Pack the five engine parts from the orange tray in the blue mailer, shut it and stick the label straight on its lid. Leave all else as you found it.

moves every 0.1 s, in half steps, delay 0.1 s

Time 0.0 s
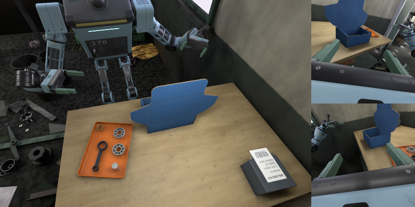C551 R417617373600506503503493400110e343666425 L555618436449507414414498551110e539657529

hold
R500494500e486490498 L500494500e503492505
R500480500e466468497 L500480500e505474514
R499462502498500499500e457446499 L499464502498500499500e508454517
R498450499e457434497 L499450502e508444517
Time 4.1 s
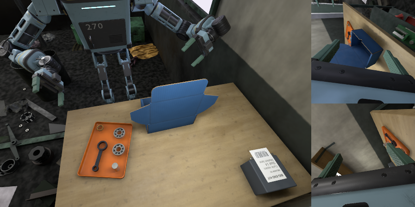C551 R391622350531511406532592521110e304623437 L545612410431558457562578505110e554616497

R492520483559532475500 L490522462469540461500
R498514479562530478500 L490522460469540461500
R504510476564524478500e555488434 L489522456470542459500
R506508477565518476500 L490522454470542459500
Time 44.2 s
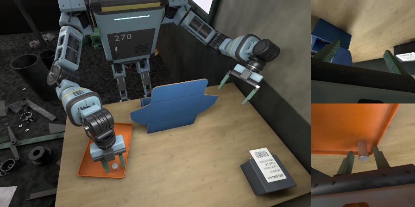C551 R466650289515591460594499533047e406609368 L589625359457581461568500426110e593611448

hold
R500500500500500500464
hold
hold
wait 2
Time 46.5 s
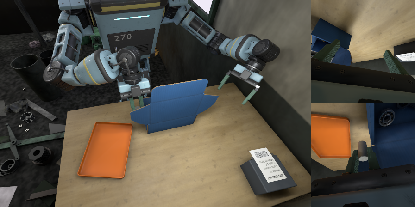C551 R489624338512590458596501529022e410603366 L589625359457582461568500426110e593611448

R605500516e602484513
R606502512498504499500e601482519
R597502508e591480523
R577502506498502499500
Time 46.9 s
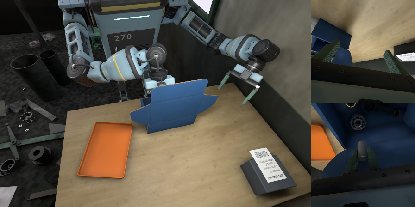C551 R515624342511590458597500525022e438598370 L589625359457582461568500426110e594611448

R549500503
R520500501
hold
hold
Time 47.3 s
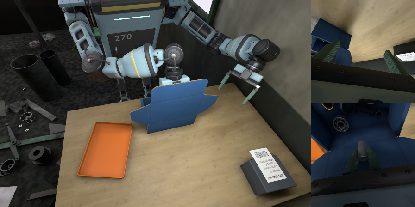C551 R524624343510590457597500524022e444597373 L589625359457581461568500426110e594611448

hold
R500526500504500501500
R501556498508500502500
R499580498508500502500
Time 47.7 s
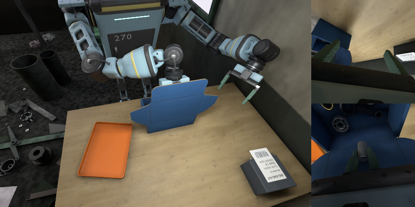C551 R524626343510590458597500524022e444598373 L589624359457581461568500426110e594611448

R499586498508500500500
R499578498
R500562500502500501500
R499544502e498512506
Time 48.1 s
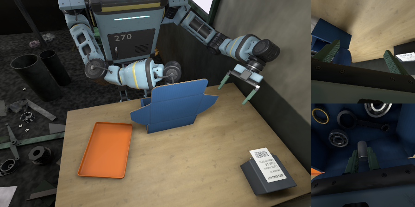C551 R524644342509593464597500524022e443606376 L589625359457581461568500426110e594611448

R499530502
R500512500
hold
hold
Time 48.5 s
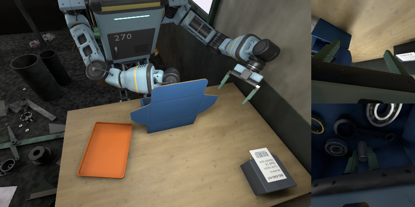C551 R524651343509593463597500524022e443608377 L589625359457581461568500426110e593611448

R500502500502500501518 L500500500500500500460
L500500500500500500460
L500500500500500500460
L500500500500500500460
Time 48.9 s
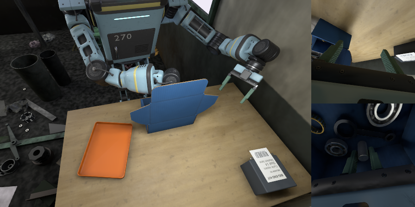C551 R524651343509593464597500524036e443608377 L589625359457581461568500426087e593611448

L500500500500500500463
hold
hold
hold
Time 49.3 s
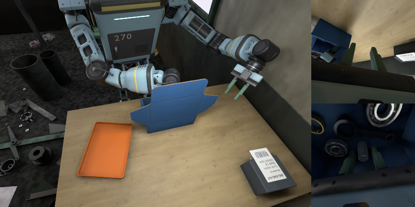C551 R524651343509593464597500524040e443608377 L589625359457581461568500426036e593611448

R500494500 L500498500
R500468500 L495496496499504502500
R500438500498500499500 L488492492497508503500
R496414499494498498500 L483490487495512505500
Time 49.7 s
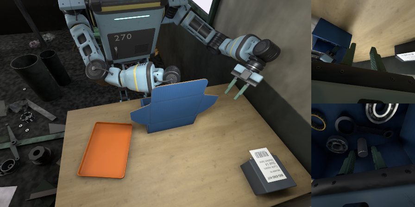C551 R524646343509593464597500524040e443607376 L588624359456581461566500425036e593611448

R485404500492492498500 L478488484494514507500
R455426506500470500500e443476466 L472484482491516510500
R420456511510450503500 L468480479489518511500
R395476511514436502500 L464478474488520513500
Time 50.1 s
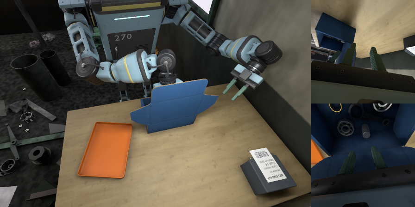C551 R517629344515592464592500539040e437601371 L583621355447576462557500418036e591610444

R383482510513430497500 L464474472489522516500
R381486505509430490500 L467476477492524514500
R383484497505430483500 L472478482492524512500
R388480484497432474500 L476480487495522511500
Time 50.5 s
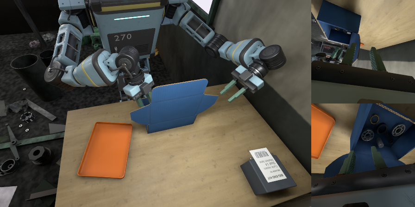C551 R492625345534593483561493579040e408604366 L575616349433566467542498409036e587607435

R400476471491436466500 L482482491497520510500
R424474452488442461500 L485486496498516508500
R447470436485448457500 L488488499498514506500
R483468433485450457500 L492492500501510504500
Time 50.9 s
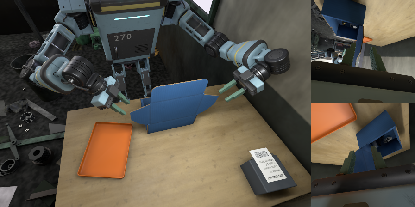C551 R473619337561579498516490598040e379607372 L571612348424560476529499404036e583602429

R512468441486452461500 L494494500501508504500
R529474460488460470500 L498498499
R532482480491470479500 L500500500500502500500
R521490493496484491500
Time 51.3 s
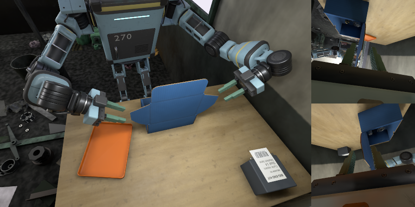C551 R475612326578560515482499598040e383608372 L570611348421559480524499403036e582599426

R506496500499496498500
hold
hold
R516508502500498500496 L490514497
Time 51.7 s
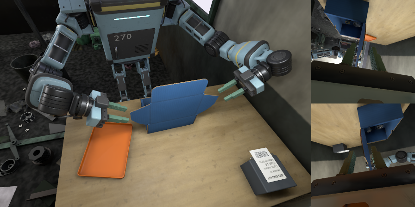C551 R477611325579558518478501597040e387608370 L570611348422559480524499403036e582599426

R533514507 L480528497
R539518509502498501500 L474534495
R537518510 L473528493
R529518508500498500500 L473524493
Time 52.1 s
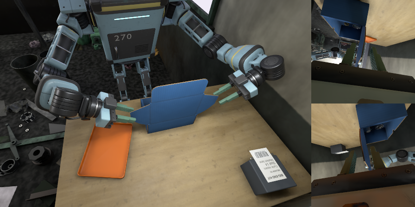C551 R483614327579558520476500597036e391609370 L566617347422559480524499403036e581603426

R523518506 L476518496
R514510504 L486510498
L496502499
hold
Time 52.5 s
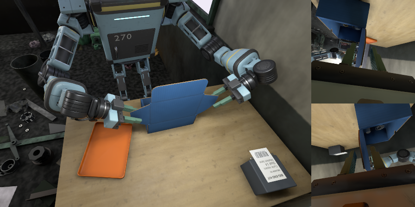C551 R488617328579558520475500597036e394611370 L562620346422559480524499403036e579607427

hold
R500500500500500500464 L500500500502500501464
hold
L500500500500500500500
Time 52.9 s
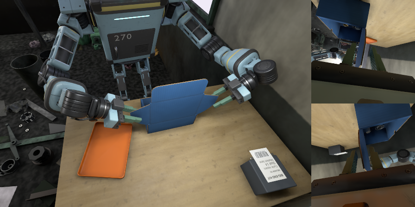C551 R488617328579558520475500597016e394611370 L562620346422559481524500403020e579606426

hold
R500500500
hold
R500500500500502500500 L499500502500498500500
R498500506499514502500 L498500506498486499500
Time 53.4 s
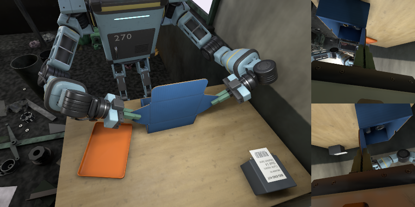C551 R488617328579558520475500597002e394611370 L562620346422559481524500403002e579606426

R497502512498526501500 L497502512496476499500
R497502518496532501500e452514518 L493502517496468501500
R499502520496534499500e454510518 L493502519496464501500
R499502518498534499500 L491502516496464501500
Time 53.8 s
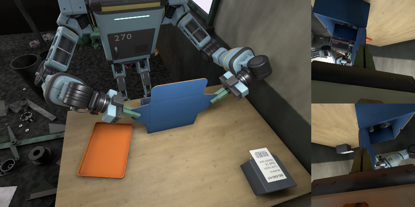C551 R487617330581558505492502600002e387614373 L561620348426559467539498408002e582615435

R501502519498534499500 L491502516496464501500
R503502519498534499500 L489504516496462501500
R503504519498534499500 L490504514496464501500
R505504518498536499500 L488504513496464501500
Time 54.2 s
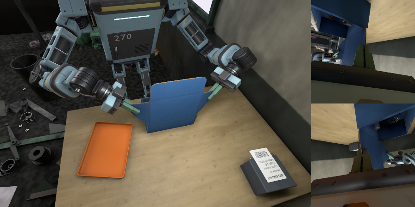C551 R487617334581556482519505598002e379617377 L559620352438557446563495422002e583626448

R508504517498536499500 L489504511495464503500
R510504517497534497500 L487504511495464503500
R510506517499532498500 L487504509495464503500
R512504516499532498500 L485504508495464503500
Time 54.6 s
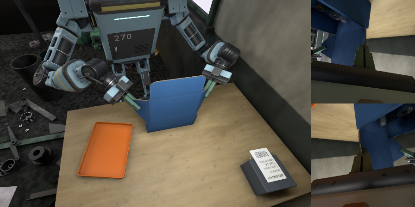C551 R488618339572553456548507587002e381623381 L556621355457554427584493446002e581635460

R513506514499534498500 L485504508495466503500
R515506514499534498500 L486504506495466503500
R515506514499532496500 L484504506495466503500
R515506512499532496500 L484504504495466503500
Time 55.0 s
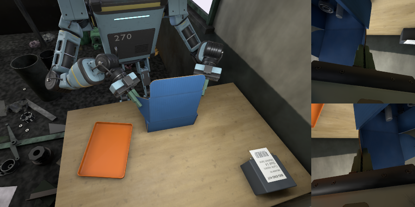C551 R489618341561550439568507573002e389629383 L553621357475551417594494468002e577639463

R515506512499534496500 L482504504495466503500
R517506513499534496500 L483504502495466505500
R517506513497532495500 L483504502495466505500
R518506511498532493500e559512510 L484504500495466505500
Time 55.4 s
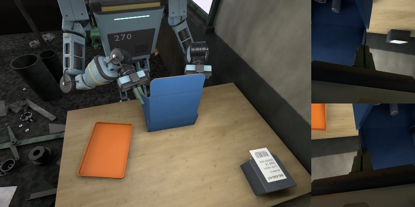C551 R492619344544546423586505552002e402635386 L550622358498547412600496495002e566647463

R518506509500532494500 L482502499495468505500
R518506509498532493500 L482504499493468504500
R518508511494530492500 L484506500489468503500
R513514514486524490500 L484510504481474501500
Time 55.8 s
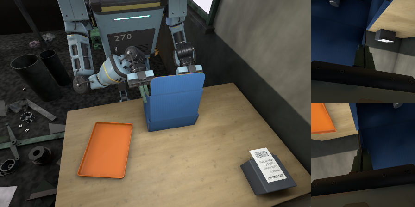C551 R495619346524542413596501527002e416638389 L547623358520543412598500522002e552652460

R508518517478516488500 L487514509473482499500
R504522518472506490500 L491518512468492495500e483520570
R500526516471500492500 L494522513469500492500
R500526516473496493500 L495520511472504490500
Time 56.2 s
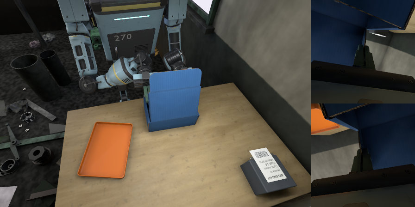C551 R496622349514525404599496514002e418641394 L544626360534525409593505537002e542657470

R501524513477494494500e469506506 L495518509477504492500
R502516509488496497500 L496512505487504494500
R503510503
hold
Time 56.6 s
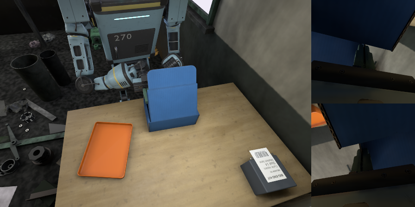C551 R495626351516506401599495516002e413643395 L544629362533506406594507534002e540659482

hold
R502508501502496499540
R502508501502496501540
R500504500502498501540
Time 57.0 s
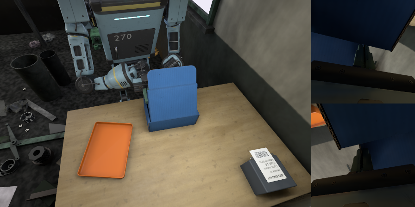C551 R496626351517506402598494516011e412643395 L544629363533507406594507533002e540658482

R500500500502500501527
hold
hold
R499500504
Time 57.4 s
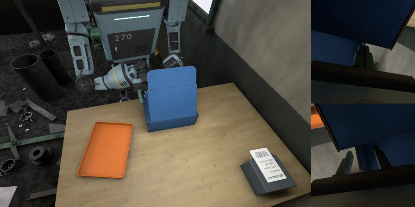C551 R496627351517507402598495517052e412643395 L543629362532508406594507533002e541658482

R495500526
R491498549502498501500
R489494547508490508500
R488490528512482516500e475494487
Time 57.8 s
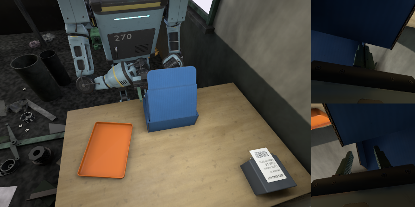C551 R495626357518508402598495518052e412645397 L543629362532508406594507533002e541658482

R487490509515476521500
R490488499515474523500
R490486497515474523500
R490488497515474523500
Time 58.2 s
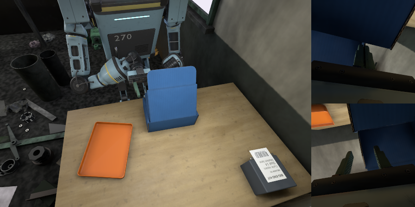C551 R492624361534523409593508536052e404641392 L543629362532508406594507533002e541659482

R490488497513474522500
R490488497511474522500e470466467
R491486495511474522500e468460464
R489484493511472522500
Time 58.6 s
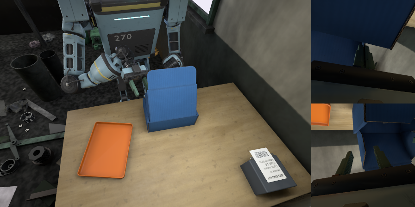C551 R490621360545536418583518553052e399636387 L543629362532508406594507533002e541659482

R490480491509472521500
R491476489506472522500
R492472483506470522500
R492466477507470521500
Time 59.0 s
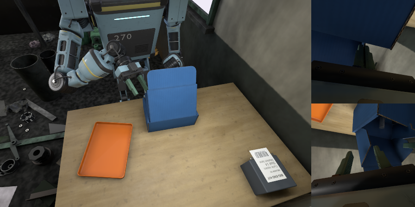C551 R488617358553549431566527570052e393626380 L543629362532508406594507533002e541658482

R492458469505470520500
R492450461503468519500
R494440453502468517500
R497434449500468516500
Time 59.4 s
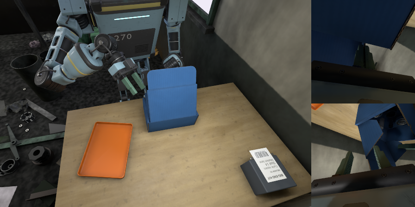C551 R487608352559559446543534584052e387613373 L543629362532508406594507533002e541658482

R510436457500466516500
R523442469500466516500
R542452489500468516500
R559462506498468516500
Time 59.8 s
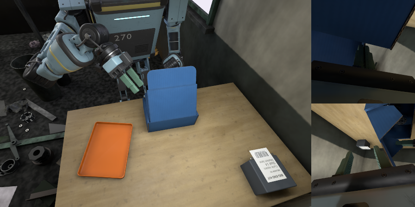C551 R489594342563567461516538591052e389600367 L543629362532508406594507533002e541658482

R577474521497468518500
R589482532497470518500
R587488538496472514500
R576494539497478510500
